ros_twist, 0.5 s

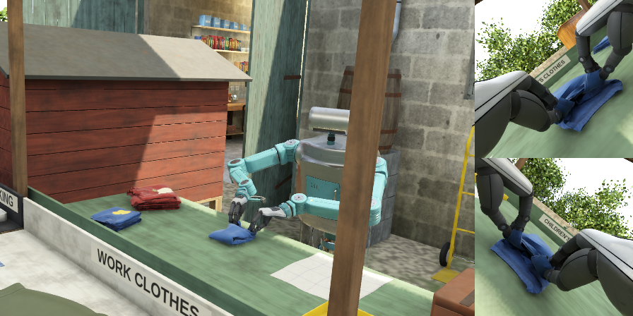R 677 -63 35, 47 29 -83, 78 30 55, 0, tips 15 44 122, 20 57 125, 4 52 123. L 672 47 34, 52 -21 -83, -81 18 -55, 0, tips 14 -48 121, 21 -56 125, 5 -52 123. Base. Camera 2034 1302 718, -69 -70 -20, -72 69 6

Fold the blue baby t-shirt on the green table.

right_twist: {linear: {x: -0.015, y: 0.000, z: -0.013}, angular: {x: -0.02, y: 0.05, z: -0.04}}
right_gripper: {position: 0.000}
right_thumb: {thumb_x: -0.003, thumb_y: -0.024, thumb_z: 0.012}
right_index: {index_x: 0.002, index_y: 0.014, index_z: 0.009}
right_middle: {middle_x: -0.001, middle_y: 0.008, middle_z: 0.005}
left_twist: {linear: {x: -0.011, y: 0.000, z: -0.013}, angular: {x: 0.02, y: 0.07, z: -0.05}}
left_gripper: {position: 0.000}
left_thumb: {thumb_x: -0.004, thumb_y: 0.025, thumb_z: 0.013}
left_index: {index_x: 0.001, index_y: -0.017, index_z: 0.008}
left_middle: {middle_x: 0.000, middle_y: -0.009, middle_z: 0.005}
cmd_vel: {linear: {x: 0.000, y: 0.000}, angular: {z: 0.000}}
